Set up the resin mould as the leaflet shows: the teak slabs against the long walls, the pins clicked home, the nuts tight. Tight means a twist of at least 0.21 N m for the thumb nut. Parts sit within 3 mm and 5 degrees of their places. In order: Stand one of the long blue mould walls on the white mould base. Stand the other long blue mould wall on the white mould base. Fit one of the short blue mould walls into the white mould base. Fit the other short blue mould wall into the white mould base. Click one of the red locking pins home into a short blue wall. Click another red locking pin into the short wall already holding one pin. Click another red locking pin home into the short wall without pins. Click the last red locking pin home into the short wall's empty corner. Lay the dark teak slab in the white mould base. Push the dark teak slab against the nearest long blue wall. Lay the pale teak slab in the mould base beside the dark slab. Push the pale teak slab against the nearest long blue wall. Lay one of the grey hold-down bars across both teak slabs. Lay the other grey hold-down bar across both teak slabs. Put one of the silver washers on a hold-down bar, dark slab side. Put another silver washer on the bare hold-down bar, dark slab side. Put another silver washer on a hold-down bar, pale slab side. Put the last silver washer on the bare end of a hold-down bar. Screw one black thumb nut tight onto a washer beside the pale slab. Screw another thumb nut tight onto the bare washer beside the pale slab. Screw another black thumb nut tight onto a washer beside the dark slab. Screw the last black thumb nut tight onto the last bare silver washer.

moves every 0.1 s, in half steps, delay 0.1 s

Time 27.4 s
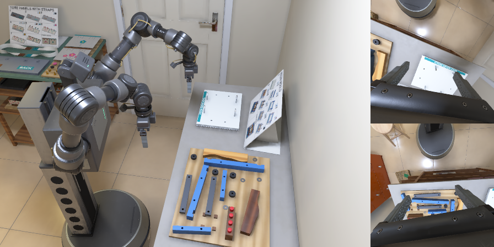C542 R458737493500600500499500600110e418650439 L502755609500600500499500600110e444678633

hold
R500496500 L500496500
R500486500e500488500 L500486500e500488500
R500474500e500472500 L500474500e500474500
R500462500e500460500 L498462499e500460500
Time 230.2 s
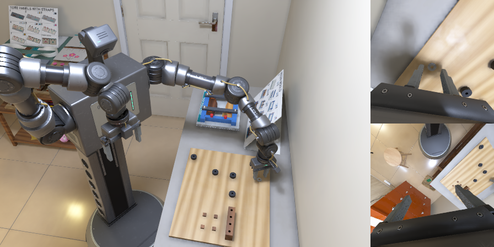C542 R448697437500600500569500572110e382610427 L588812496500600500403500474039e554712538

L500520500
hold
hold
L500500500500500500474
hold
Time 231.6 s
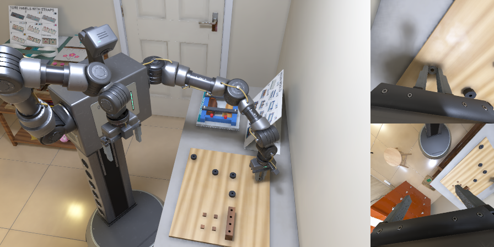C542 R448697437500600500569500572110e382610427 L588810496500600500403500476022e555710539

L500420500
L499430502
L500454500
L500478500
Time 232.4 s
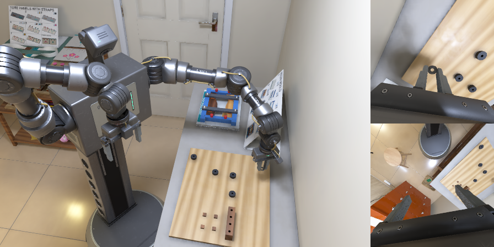C542 R448697437500600500569500572110e382610427 L588793496500600500403500476022e557701543

L492500515
L485500535500498500500e507492543
L475498568500496500500e507488583
L463498597500494500500e505488613
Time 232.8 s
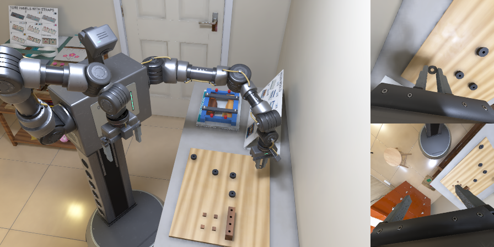C542 R448697437500600500569500572110e382610426 L585793503500600500403500475022e558700552

Re500498500 L457500622500494500500
L458500630499492502500
L459500632499492502500
L463498630500492500500
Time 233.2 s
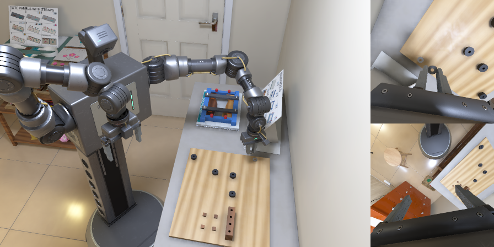C542 R448697438500600500569500572110e382610427 L576793529501600499405500469022e555699581

L466500633502492501500
L472500632502492501500
L476500633502494501500
L482500633500494500500
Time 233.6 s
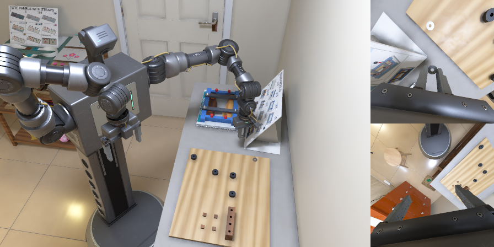C542 R448697437500600500569500572110e382610426 L569793560500600500407500464022e545699606

L486500634500492500500
L488500635500492500500
L491500635500492500500
L496500635500492500500e427504569
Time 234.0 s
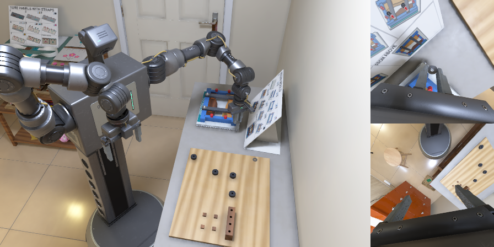C542 R448697437500600500569500572110e382610426 L567793585500600499409500459022e530699626

L502500635502492501500e434506557
L506502633500492500500e444504546
L509502638500492500500e453500536
L512500638500492500500e465496525
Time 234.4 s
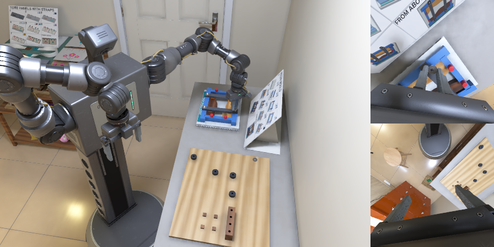C542 R448697437500600500569500572110e382610427 L568794614500600499411499454022e518699636

L518504635501494498500e484496512
L522510630503494500500e503502497
L522508609503494500500e513500488
L518502582501494498500e521498489
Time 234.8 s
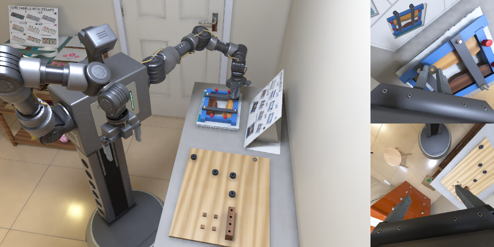C542 R448697438500600500569500572110e382610427 L572795641500600499413499450022e517699637

L512500550e514498491
L506498521
L502498504
hold
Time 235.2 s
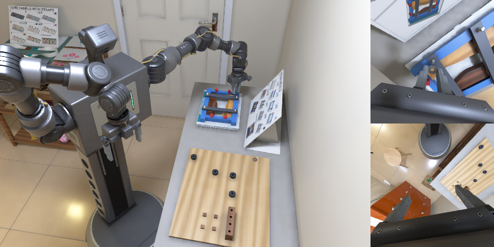C542 R448697437500600500569500572110e382610426 L573795648500600499414500449022e519699635

L501500498
hold
L501502498
L502504494
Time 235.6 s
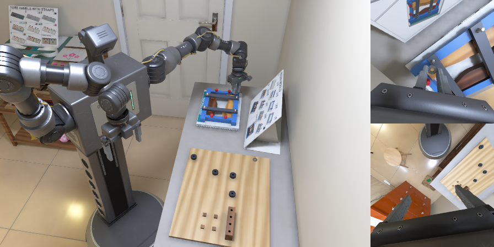C542 R448697438500600500569500572110e382610426 L573795647500600499414500449022e519699635

L506506487
L508510485
L509512487
L505510491
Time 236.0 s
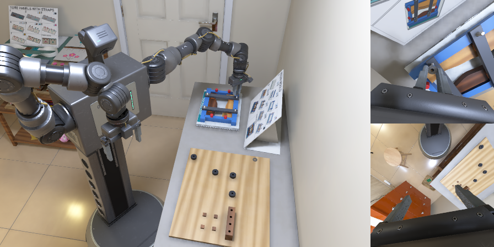C542 R448697437500600500569500572110e382610426 L575797645500600499414500449022e521699634

L501510496
L499510502
L500508500
hold
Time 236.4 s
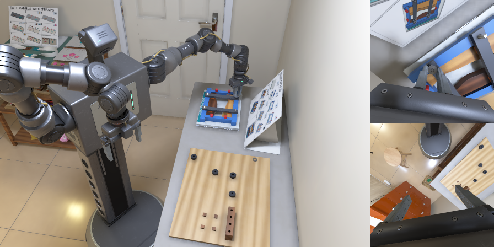C542 R448697438500600500569500572110e382610426 L575799645500600499414500449022e522700633

L500502500
hold
hold
hold
L498506499
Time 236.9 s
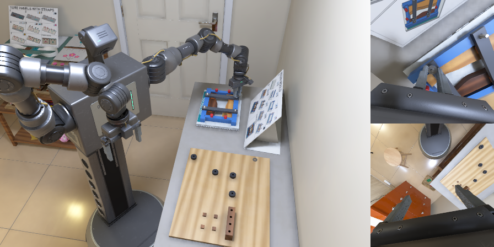C542 R448697437500600500569500572110e382610426 L575800645500600499414500449022e522700633

L498514499
L500514500
L500508500500500500511
L500502500
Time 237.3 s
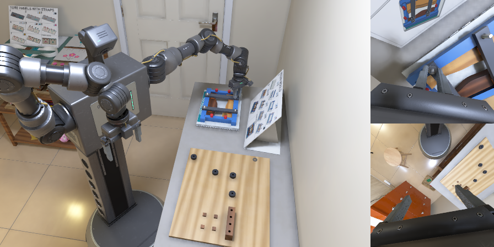C542 R448697437500600500569500572110e382610426 L575802644500600499414500449022e523700632

hold
L500500500
L500498500
L498488499
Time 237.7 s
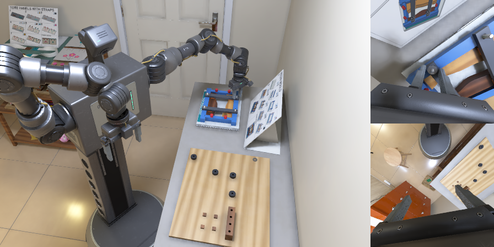C542 R448697437500600500569500572110e382610426 L575802644500600499414500449033e523700632

L495476496
L482464481
L466458460500500500511e451498537
L446468429
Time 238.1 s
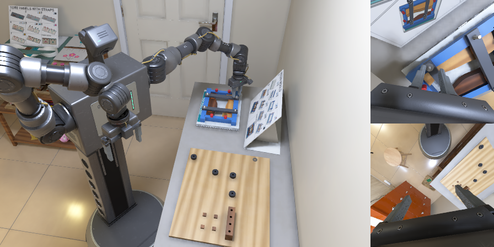C542 R448697437500600500569500572110e382610426 L572796640500600500414500449033e517699637

L432484401500498500500
L428496384e465504522
L435500377e488506508
L448500377499498502500e514496493
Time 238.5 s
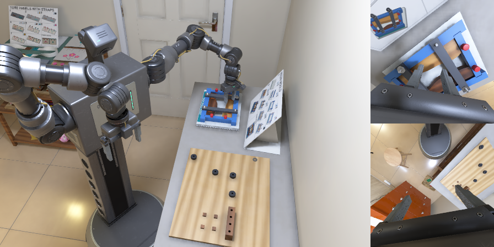C542 R448697437500600500569500572110e382610427 L557793615501600500415501448044e508700642

L458500378
L468502379499498502500
L479502378
L493500380499498502500
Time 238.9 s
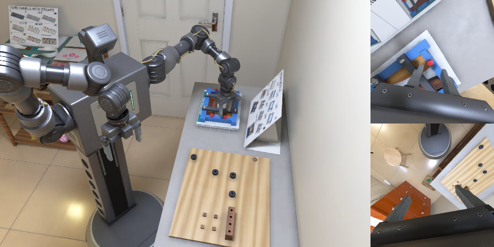C542 R448697438500600500569500572110e382610427 L552793593501600500415501447044e518698636

L506500383
L521500385499498502500
L529500387
L542500388500498500500
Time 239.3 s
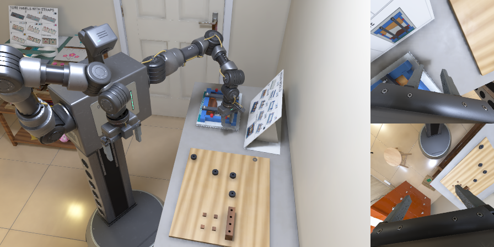C542 R448697437500600500569500572110e382610427 L555794569500600500416500445044e535699620

L554500390e575496396
L566498391500498500500e568492389
L581498393e562492384
L589510395500498500500
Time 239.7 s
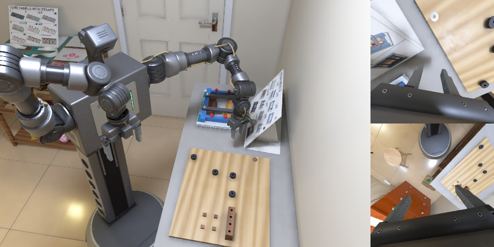C542 R448697437500600500569500572110e382610427 L569794546500600500417500444044e550698597

L593522403
L581542422
L563556446
L534550474
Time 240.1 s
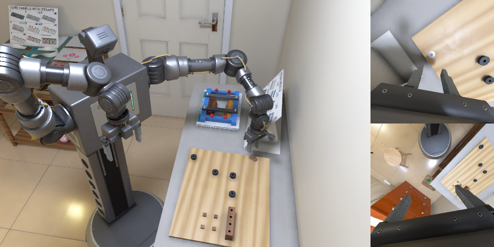C542 R448697437500600500569500572110e382610427 L586801529499600500417500444044e557702574

L512536492
L500518503
L499506504
hold
